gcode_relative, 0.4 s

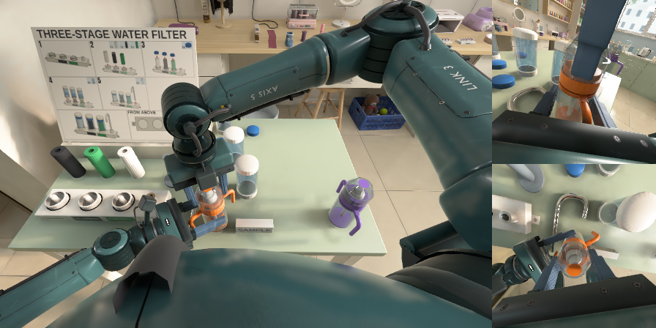R 365 -30 130, -1 -2 -100, 10 -99 2, 56. L 363 -33 59, 20 -96 -17, -98 -21 2, 57. Base. Head -19 50. Camera 101 -25 522, 61 -21 -76, -32 -95 0

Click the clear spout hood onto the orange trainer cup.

T1 G91 G1 X-0.7 Y-0.6 Z-5.8 A0.0 B0.0 C0.0 S46.5
T2 G91 G1 X0.0 Y0.0 Z0.0 A0.0 B0.0 C0.0 S47.5
